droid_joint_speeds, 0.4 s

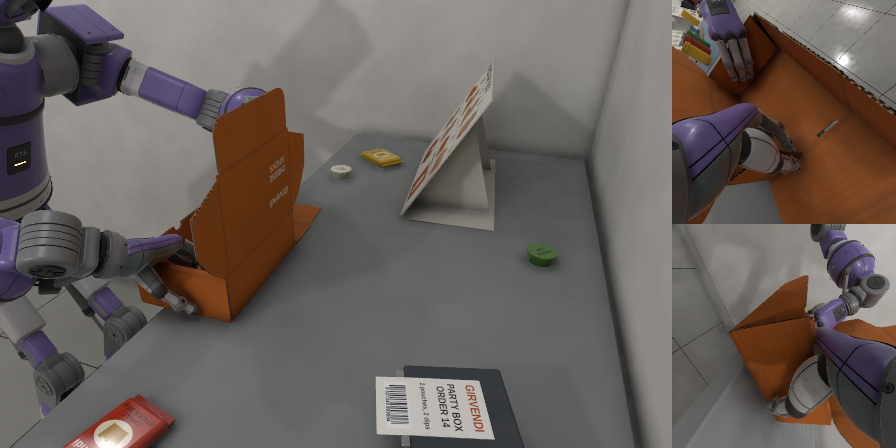R joints 70 35 -28 86 86 -65 -95, 617 -133 877, 61 23 -76, -20 97 13, 33, tips 15 23 125, 21 71 126, 4 71 125, -12 71 122. L joints 92 27 -53 80 68 -82 -47, 600 97 869, 19 25 -95, -13 96 23, 0, tips 24 -40 126, 27 -52 122, 1 -46 73, -18 -118 119. Torso joints 375. Base. Camera 1082 -598 1336, -39 79 -47, 90 44 0

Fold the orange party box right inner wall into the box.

[0.01, 0.06, -0.03, 0.13, -0.14, 0.01, 0.19, 0.73, 0.000, -0.002, 0.000, 0.000, 0.005, -0.002, 0.000, -0.016, 0.000, 0.000, -0.020, 0.000, 0.00, 0.01, 0.00, 0.01, 0.00, 0.00, 0.01, 1.00, 0.000, 0.000, 0.000, 0.000, 0.000, 0.000, 0.000, 0.000, 0.000, 0.000, 0.000, 0.000, 0.000, 0.000, 0.000, 0.000]
